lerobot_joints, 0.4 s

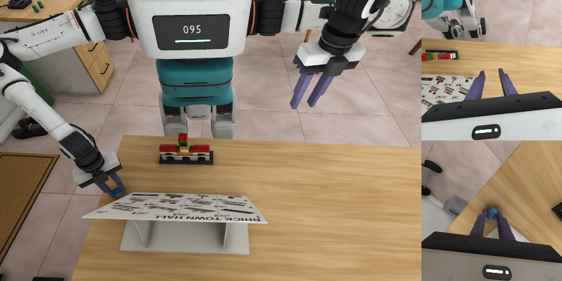R joints 90 63 -121 109 -105 52 22, 426 -306 26, 13 8 -99, -49 87 0, 30. L joints 108 71 -77 125 113 -111 -115, 320 299 339, 0 0 -100, -10 99 0, 41. Torso joints 359. Base. Camera 706 16 741, -56 4 -83, 6 100 1
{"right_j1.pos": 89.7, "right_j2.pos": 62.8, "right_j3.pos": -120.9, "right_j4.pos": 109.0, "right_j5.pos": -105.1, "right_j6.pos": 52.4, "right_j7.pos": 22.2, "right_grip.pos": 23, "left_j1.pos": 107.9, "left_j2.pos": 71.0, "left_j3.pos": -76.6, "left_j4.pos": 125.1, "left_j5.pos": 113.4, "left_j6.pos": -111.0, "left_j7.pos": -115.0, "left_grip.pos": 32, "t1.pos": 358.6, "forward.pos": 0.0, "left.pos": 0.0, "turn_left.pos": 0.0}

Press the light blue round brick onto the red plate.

{"right_j1.pos": 97.3, "right_j2.pos": 63.9, "right_j3.pos": -120.5, "right_j4.pos": 118.4, "right_j5.pos": -102.3, "right_j6.pos": 59.0, "right_j7.pos": 20.4, "right_grip.pos": 0, "left_j1.pos": 107.6, "left_j2.pos": 71.1, "left_j3.pos": -76.5, "left_j4.pos": 125.2, "left_j5.pos": 113.3, "left_j6.pos": -110.8, "left_j7.pos": -115.0, "left_grip.pos": 32, "t1.pos": 359.9, "forward.pos": 0.0, "left.pos": 0.0, "turn_left.pos": 0.0}
